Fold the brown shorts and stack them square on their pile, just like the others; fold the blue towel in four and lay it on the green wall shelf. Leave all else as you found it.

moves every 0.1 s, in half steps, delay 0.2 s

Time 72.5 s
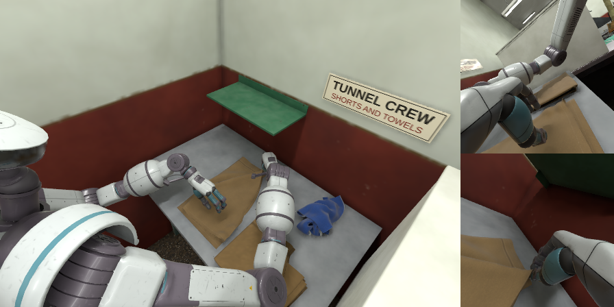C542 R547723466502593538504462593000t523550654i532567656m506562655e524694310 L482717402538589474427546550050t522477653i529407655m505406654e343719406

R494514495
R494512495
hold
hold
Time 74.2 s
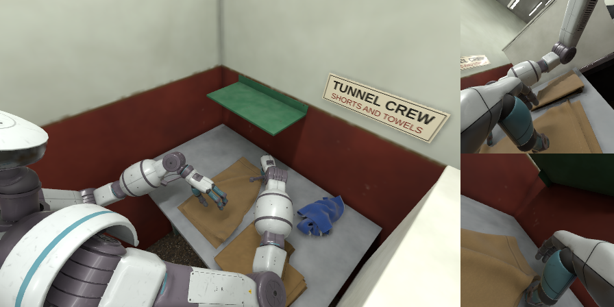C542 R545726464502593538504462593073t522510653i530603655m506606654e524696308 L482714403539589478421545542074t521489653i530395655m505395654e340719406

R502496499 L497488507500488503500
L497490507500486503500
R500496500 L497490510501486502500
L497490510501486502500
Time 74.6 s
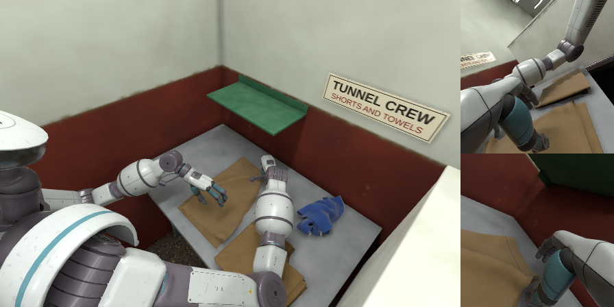C542 R545725464502593538504462593074t522511653i530606654m505606654e524695308 L481711405539590483416543534074t521489653i530395655m505395654e339719405

R500496500 L495488511502486503500
R500496500 L497490510502486503500
L495490511502486503500
R502498499 L495492511500486503500
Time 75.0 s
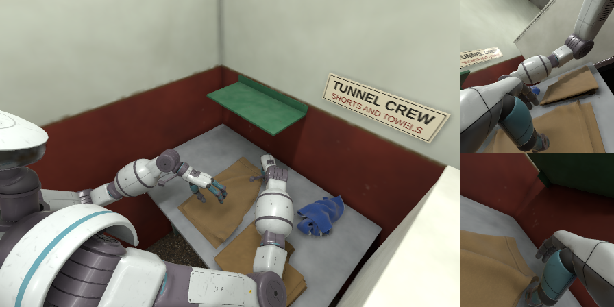C542 R545724464502593538504462593074t522511653i530606654m505606654e524695308 L480709407539591487413541525074t521489653i530395655m505395654e338720405

R502496499 L496490512501486502500
R500490497500502500500 L496492512501486502500
R499484496500506500500 L496492512502486503500
R498480494501510502500 L496492512501488504500
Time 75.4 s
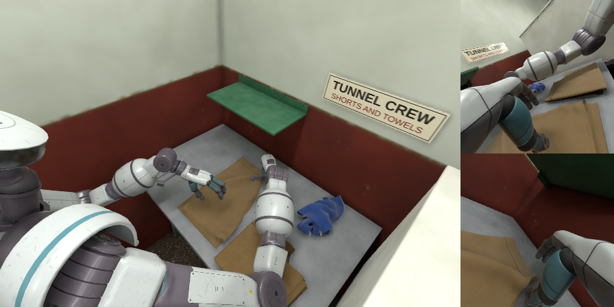C542 R546724464502593538504462593074t522511653i530606654m505606654e524695308 L479707410539592491410540516074t521489653i530395655m505395654e337720404

R498476494503512500500 L496492512501488502500
R497474492502512499500 L498494514501488502500
R496474491502512499500 L496494512502488503500
R493474490502514499500 L496494512501488504500
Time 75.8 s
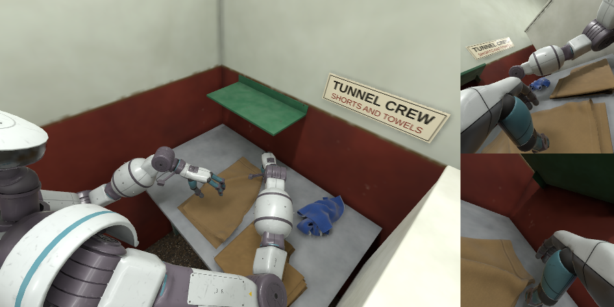C542 R545720463504592538510461592074t522511653i530606654m505606654e524696307 L479705412538593495408538508074t521489653i530395655m505395654e338721404

R490476490502514499500 L496496512501488502500
R490476490503514498500 L496496512501488502500
R489478488503514498500 L496496512501490502500
R488482489503514500500 L498498511501492502500
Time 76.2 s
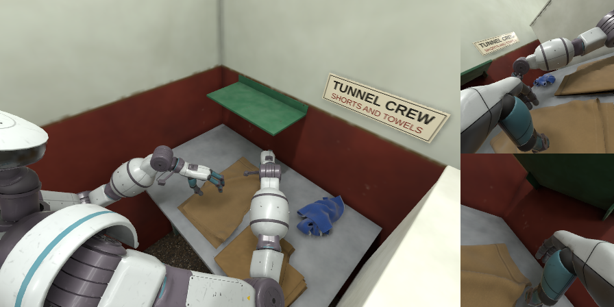C542 R544714461508592539518460590074t522511653i530606654m505606654e522698305 L478704415536593499407536500074t521489653i530395655m505395654e338721403

R487484492503512500500 L500498510501492502500
R490488492502510499500 L499498508501492502500
R491488494502508499500 L499498508501494502500
R492496496500506500500 L498500504501496502500
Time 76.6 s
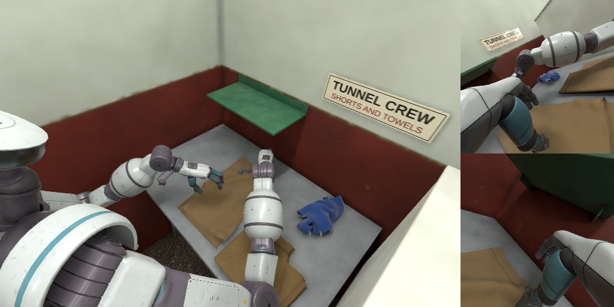C542 R542710458512591540527458587074t522511653i530606654m505606654e519702303 L477704418535594502406535494074t521489653i530395655m505395654e339722402

hold
hold
hold
hold
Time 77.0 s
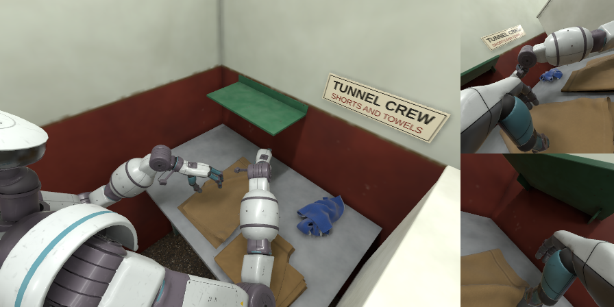C542 R541709458514591540530458585074t522511653i530606654m505606654e517704304 L477704419534594504406534491074t521489653i530395655m505395654e339722402

hold
R500500503 L500498503 B499500499
R497500510500498500500 L499500508 B498500498
R496500515 L496500512500498500500 B497500497
R494498519500498500500 L494500516 B496500495
R490498524500498500500 L494500519500498500500 B494500494
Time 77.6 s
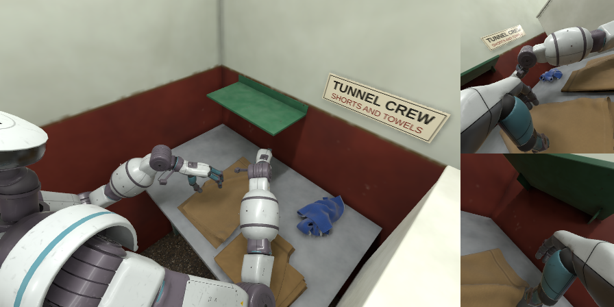C542 R541709458514591540530458586074t522511653i530606654m505606654e517704304 L477704419534594504406534491074t521489653i530395655m505395654e339722402

R487498531500496500500 L492500523500496500500 B493500493
R485502535 L491500526500496500500 B491500492
R486498539500496500500 L490500531500496500500 B490500490
R482500544500496500500 L489500537500496500500 B489500489
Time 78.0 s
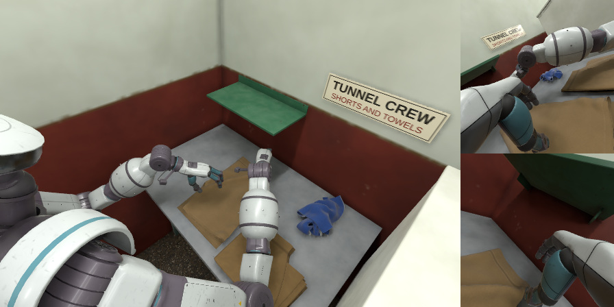C542 R541709458514591540530458586074t522511653i530606654m505606654e515704304 L477704419534594504406534491074t521489653i530395655m505395654e339721402

R481498550502496499500 L488498538500494500500 B489500488
R479502554500494500500 L487498544500494500500 B488499487
R479500557500494500500 L486500546500494500500 B486499486
R478500559500494500500 L486500546500494500500 B485500485
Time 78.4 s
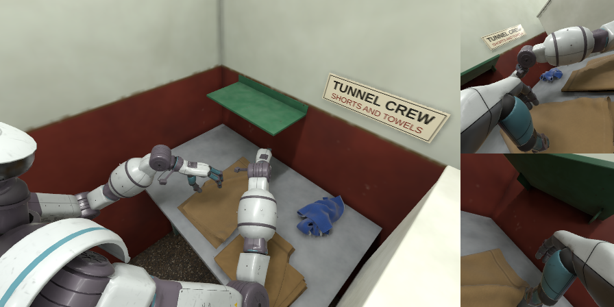C542 R541709458514591540530458586074t522511653i530606654m505606654e512704305 L477703419534594503406534491074t521489653i530395655m505395654e338720401

R475500562502494499500 L484500548500494500500 B485500484
R474496567502494499500 L481498553502494499500 B484500484
R473500570500494500500 L482502554500494500500 B483500484
R475500569500494500500 L483502556500492500500 B483500483
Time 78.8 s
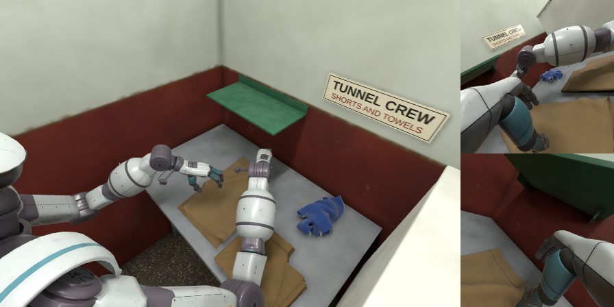C542 R541709458514591540530458586074t522511653i530606654m505606654e508703305 L477703419534594503406534491074t521489653i530395655m505395654e338718399

R473498570502492499500 L483498556500492500500 B483500482
R473500573502492499500 L481500557500492500500 B483500482
R473502573500494500500 L481500557500492500500 B482500482
R471500574500494500500 L481500557502492499500 B482500482
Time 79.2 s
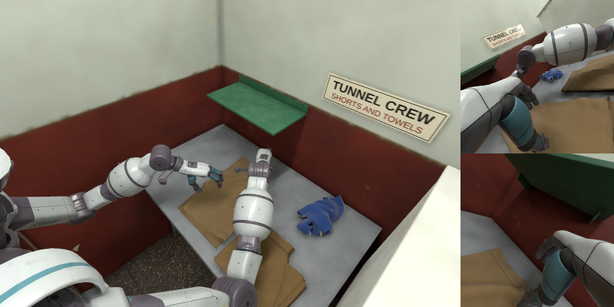C542 R541709458514591540530458586074t522511653i530606654m505606654e503700306 L477703419534594503406534491074t521489653i530395655m505395654e337716397

R471498574502492499500e489476561 L481500557502492499500 B482500482
R472498571502492499500 L481500557500492500500 B483500483
R473500570501494502500 L483498556500494500500 B483500483
R475500572501494502500 L483500556500494500500 B483500483
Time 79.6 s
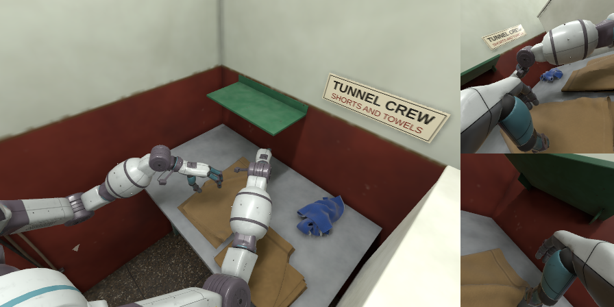C542 R540709458514591540529458586074t522511653i530606654m505606654e498696306 L476704419534594503407534490074t521489653i530395655m505395654e336714395

R475502569500494500500 L482502554500494500500 B484500483
R474500564502494499500 L484500550500492500500 B484500484
R476498560502494499500 L484500548 B485500485
R480500558500494500500 L486500546500494500500 B486500485
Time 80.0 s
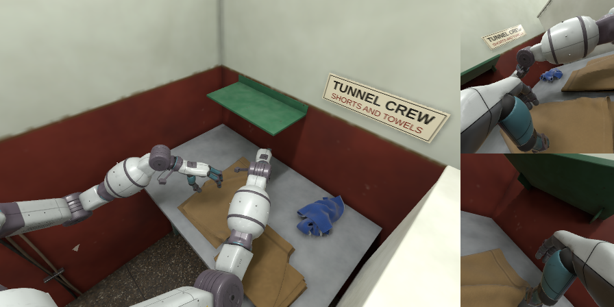C542 R540709458513591540530458586074t522511653i530606654m505606654e492691307 L476703419534594503406534491074t521489653i530395655m505395654e335712394

R480498555500494500500 L487498544502494499500 B487499486
R481502553500496500500 L487502541500494500500 B487499487
R482502547500496500500 L489502537500494500500 B488500489
R484498543502496499500 L491498533 B490500490
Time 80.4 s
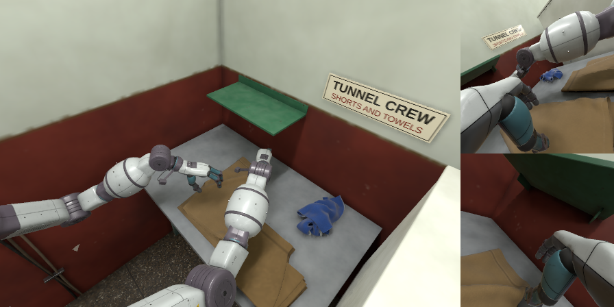C542 R540709458513591540530458586074t522511653i530606654m505606654e487684308 L476703419534594503406534491074t521489653i530395655m505395654e335711392

R485498538502496499500 L490498531502496499500 B491500491
R490502534 L491502529 B492500492
R491502529500498500500 L493502522500496500500 B493500493
R492500523 L495500518 B495500494
